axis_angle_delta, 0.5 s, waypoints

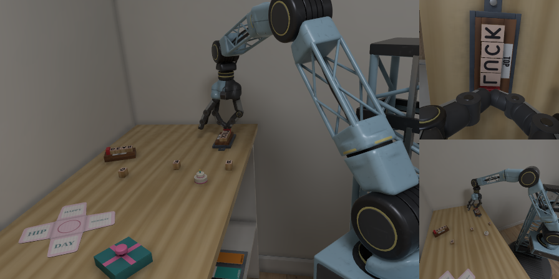R -91 -742 63, 3 -4 -100, 65 -76 5, 0, tips 0 -9 173, 30 97 175, 0 8 177, -30 96 176. Base. Camera 706 290 496, -53 -77 -35, -80 59 -9

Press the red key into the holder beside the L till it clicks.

position: 0.1 -0.1 6.0; rotation: -0.18 -0.82 0.54 0.1; gripper: 3.9; thumb: 0.0 -2.5 0.2; index: 0.0 2.7 -1.8; middle: 0.0 2.3 0.1; ring: 0.0 2.7 -1.7
base: 0.0 0.0 0.0
